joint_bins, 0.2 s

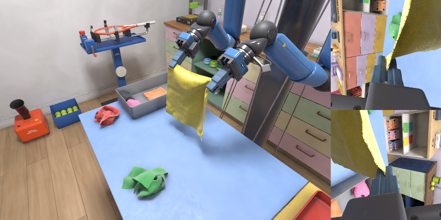R joints -15 -17 143 -7 -74 -83, 455 -144 305, 79 8 -61, 61 7 79, 2. L joints -34 -12 139 -22 -79 -68, 455 66 304, 79 -8 -61, -61 6 -79, 6. Torso joints 777. Base. Camera 850 402 607, -42 -66 -62, -83 56 -3

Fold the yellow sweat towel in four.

125 117 128 125 134 132 0 123 121 128 127 128 135 1 128 128 128 128
